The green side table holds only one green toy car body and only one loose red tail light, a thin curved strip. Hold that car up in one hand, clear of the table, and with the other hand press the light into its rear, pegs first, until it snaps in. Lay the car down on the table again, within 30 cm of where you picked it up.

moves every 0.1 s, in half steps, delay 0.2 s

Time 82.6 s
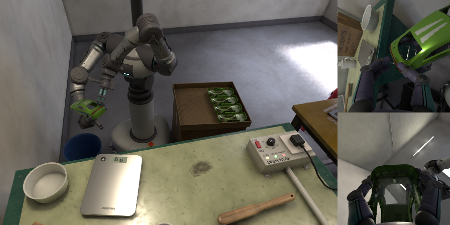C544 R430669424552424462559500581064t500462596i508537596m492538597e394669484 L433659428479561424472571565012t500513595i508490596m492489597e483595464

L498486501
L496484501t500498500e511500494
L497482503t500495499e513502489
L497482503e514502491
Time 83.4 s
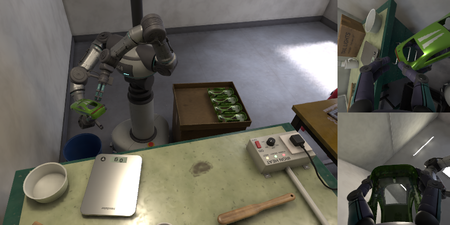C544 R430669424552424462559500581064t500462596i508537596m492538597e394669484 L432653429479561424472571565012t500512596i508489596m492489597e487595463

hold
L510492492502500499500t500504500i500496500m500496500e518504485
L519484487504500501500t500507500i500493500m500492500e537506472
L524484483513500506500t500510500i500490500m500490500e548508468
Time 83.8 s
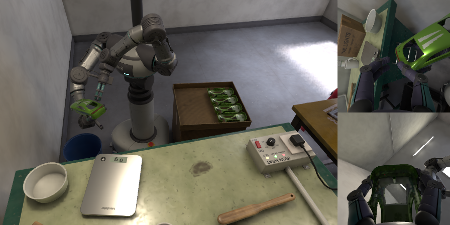C544 R430669424552424462559500581064t500462596i508537596m492538597e394669484 L433653428479562424473571565013t500513596i508488596m492488597e488596461

L522488484523498511500t500511500i500489500m500489500e551510471
L514494486528498513500t500511500i500488500m500489500
L507500491530498513500
L504506494532498512500i500495500m500495500
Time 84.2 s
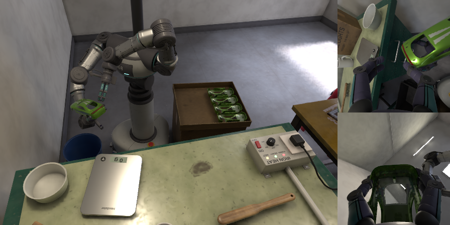C544 R430669424552424462559500581064t500462596i508537596m492538597e394669484 L437651425475571434467559574037t500525596i508476596m492477597e498598455

L502506495533496514500
L502506493533496514500
L504506492533498514500
L504506494533498514500
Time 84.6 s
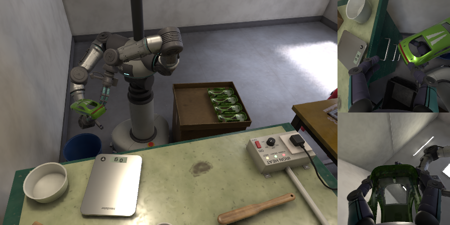C544 R430669424552424462559500581064t500462596i508537596m492538597e394669484 L437652424469582451461536585046t500529596i508472596m492472597e504602449

L502506495533498514500
L502508495533498514500
L504508492533498514500
L504506492533496514500
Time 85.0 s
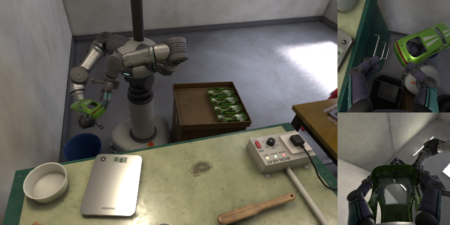C544 R430669424552424462559500581064t500462596i508537596m492538597e394669484 L438654423461588472458510590046t500529596i508472596m492472597e509608443

L504506494533496514500
L504508494533498514500
L504508494531498515500
L502508495531498515500
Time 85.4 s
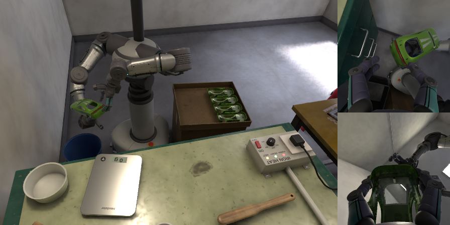C544 R430669424552424462559500581064t500462596i508537596m492538597e394669484 L439655422452588493456483588046t500529596i508472596m492472597e513615439

L502508495533498514500
L504508494533498514500
L504508494533498514500
L504508494533498514500
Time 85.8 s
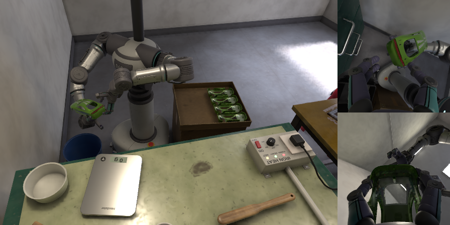C544 R430669424552424462559500581064t500462596i508537596m492538597e394669484 L439657421443582512458458580046t500529596i508472596m492472597e515622435

L502508493533498514500
L502508493533498514500
L504508494533496514500
L504508494533496514500
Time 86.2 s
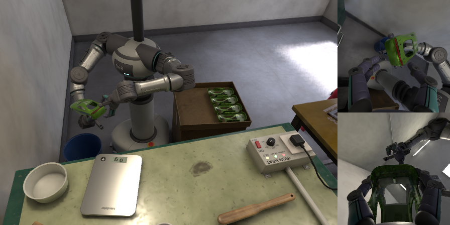C544 R430669424552424462559500581064t500462596i508537596m492538597e394669484 L440659419435570530462436567046t500529596i508472596m492472597e516629433

L502508495532498512500e503538490
L502508495531498515500e503544490
L502510495533498514500e502542493
L502510495533498514500e500540494
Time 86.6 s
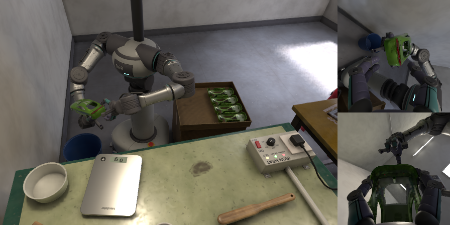C544 R430669424552424462559500581064t500462596i508537596m492538597e394669484 L440660418428554543468419548046t500529596i508472596m492472597e517637431

L502508495533498514500e501540496
Ri500473497 L505508496530498513500e498540494
L503508497527498511500e499538496
L501506497522498509500e500530500
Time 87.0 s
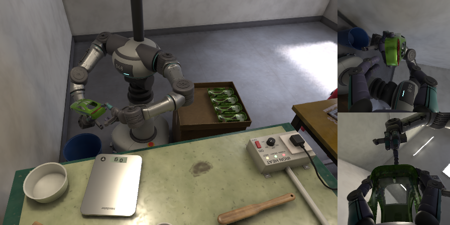C544 R430669424552424462559500581064t500462596i508537596m492538597e394669484 L441662417423535553476407527046t500529596i508472596m492472597e517646429

L501504497515498507500
hold
L500500500503500501500
hold
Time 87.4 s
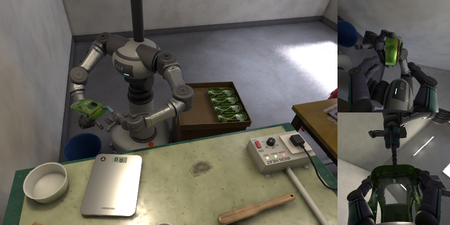C544 R430669424552424462559500581064t500462596i508537596m492538597e393669484 L441663417421525556481403515046t500529596i508472596m492472597e517650429

hold
hold
L490502508
L480506516e494516500
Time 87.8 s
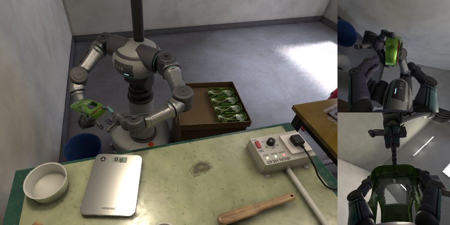C544 R430669424552424462559500581064t500462596i508537596m492538597e393669484 L441663417421524556481403515046t500529596i508472596m492472597e517651429

L473508520e491522499
L473508520e486520497
L474508518e489514498
L481506513e491510499
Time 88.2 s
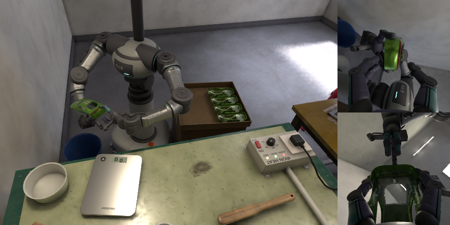C544 R430669424552424462559500581064t500462596i508537596m492538597e394669484 L436665420421524556481403515046t500529596i508472596m492472597e515654429

L490502508e496504499
Le497500499
hold
hold
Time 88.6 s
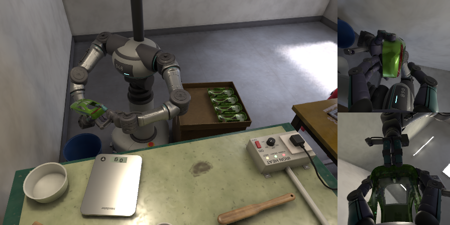C544 R430669424552424462559500581064t500462596i508537596m492538597e394669484 L433666422421524556481403515046t500529596i508472596m492472597e514655429

Lt500498500i500502500m500502500
Lt500495500i500505500m500505500
hold
Lt500495500i500505500m500505500
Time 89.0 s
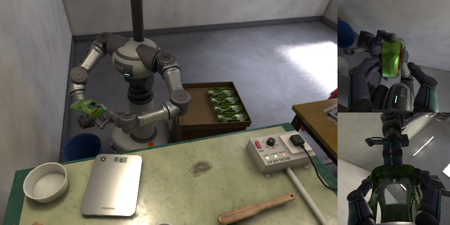C544 R430669424552424462559500581064t500462596i508537596m492538597e394669484 L433665422421524556481403515042t500527596i508473596m492473597e514655429

Lt500495500i500505500m500505500
Lt500495500i500505500m500505500
Lt500495500i500505500m500505500
Lt500494500i500505500m500505500
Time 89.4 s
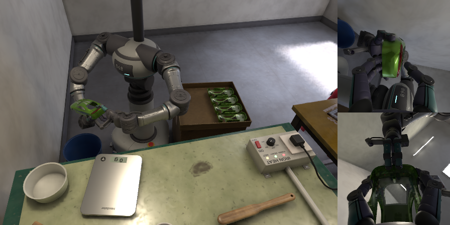C544 R430669424552424462559500581064t500462596i508537596m492538597e394669484 L433665422421524556481403515031t500521596i508479597m492479597e514655429

Lt500494500i500500501m500501500
Li500499500m500499500
Lt500487495i500511497m500510497
Lt500477487i500521492m500522492
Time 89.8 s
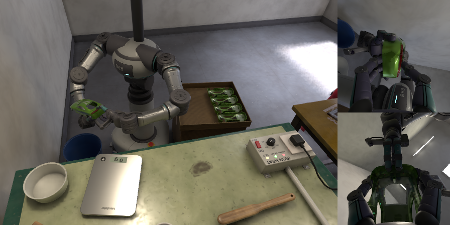C544 R430669424552424462559500581064t500462596i508537596m492538597e394669484 L433665422421524556481403515025t500517597i508480597m492480597e514655429

Lt500471479i500528487m500528487
Lt500472480i500525488
Lt500472481
Lt500473482m500523489
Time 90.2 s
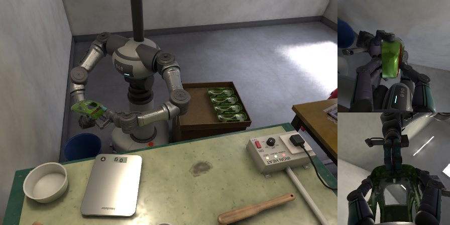C544 R430669424552424462559500581064t500462596i508537597m492538597e394669484 L433665422421524556481403514016t500513594i508486595m492486596e514655429

Li500522490
Lt500479488i500517493m500517493
Lt500492497i500506498m500506498
Lt500501500i500499500m500499500
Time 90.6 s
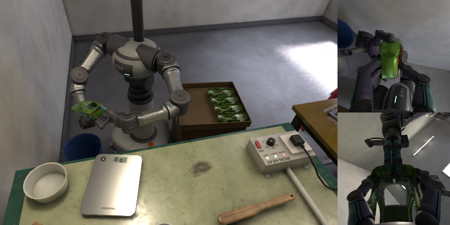C544 R430669424552423462559500581064t500462596i508537597m492538597e394669484 L433665422421523556482403514015t500512594i508486595m492486595e514656429

hold
hold
Lt500499500i500500499m500500499
Lt500502500i500498500m500498500
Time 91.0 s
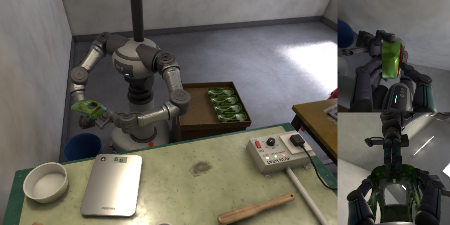C544 R430669424552424462559500581064t500462596i508537597m492538597e394669484 L433665422421524556481403514021t500515595i508483596m492483596e514655429

Lt500507501i500494500m500494500
Lt500513501i500489500m500489500
Lt500515501i500484500m500485500
Li500489500m500489500
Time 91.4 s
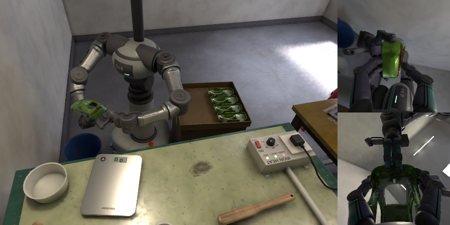C544 R430669424552424462559500581064t500462596i508537596m492538597e394669484 L433665422421524556481403515033t500522595i508477596m492478596e514655429

Li500495500m500495500
hold
hold
hold
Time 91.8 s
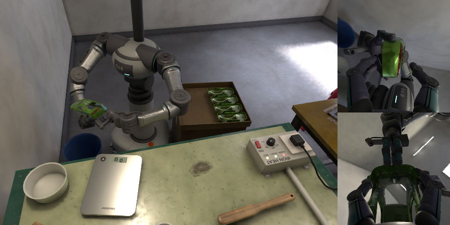C544 R430669424552424462559500581064t500462596i508537596m492538597e394669484 L433665422421524556481403515053t500532596i508467596m492468596e514655429

hold
hold
hold
hold
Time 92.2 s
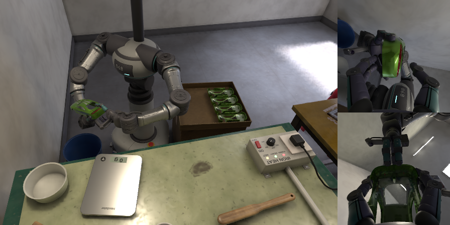C544 R430669424552424462559500581064t500462596i508537596m492538597e394669484 L433665422421524556481403515054t500533596i508467596m492468596e514655429

L507498495
L517494489e508508504
L526490482e510510505
L531490480e512504504
